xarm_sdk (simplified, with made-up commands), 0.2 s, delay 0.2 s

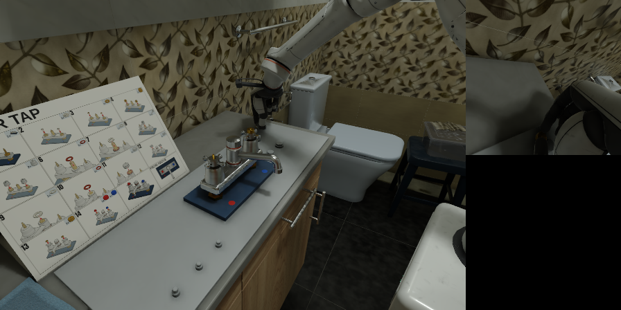R 775 -219 17, 2 0 -100, 76 -64 1, 3, tips 25 48 155, 26 81 158, 9 62 97, -14 57 87, -30 57 78. Base. Camera 192 515 453, 60 -61 -52, -72 -69 -2
arm.set_servo_cartesian([774.6, -219.1, 17.4, 179.4, -0.7, 49.9])
arm.set_gripper_position(17)
arm.move_thumb(24.7, 47.6, 155.1)
arm.move_index(25.8, 81.2, 157.6)
arm.move_middle(9.3, 62.1, 96.9)
arm.move_ring(-13.7, 56.9, 87.0)
arm.move_little(-29.7, 56.6, 78.3)
base.move(0.0, 0.0, 0.0)

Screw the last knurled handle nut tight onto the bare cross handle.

arm.set_servo_cartesian([758.1, -184.0, 59.3, 179.3, -0.7, 57.2])
arm.set_gripper_position(0)
arm.move_thumb(25.5, 53.8, 152.7)
arm.move_index(26.9, 74.8, 154.9)
arm.move_middle(9.4, 62.2, 90.4)
arm.move_ring(-14.6, 58.6, 80.7)
arm.move_little(-30.1, 58.4, 73.3)
